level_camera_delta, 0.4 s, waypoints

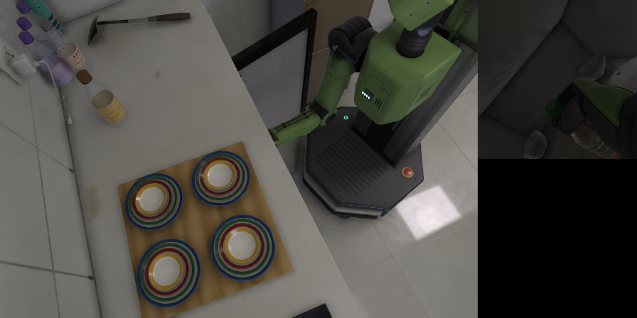R -174 1049 379, -26 14 -95, -96 7 28, 0, tips 13 36 122, 24 48 124, 6 46 122, -10 44 56. Base. Camera 1254, -10 90 42, 99 11 0

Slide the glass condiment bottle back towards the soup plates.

R500503500500500500500t504518493i497490496m499494496r500500500 B500500501
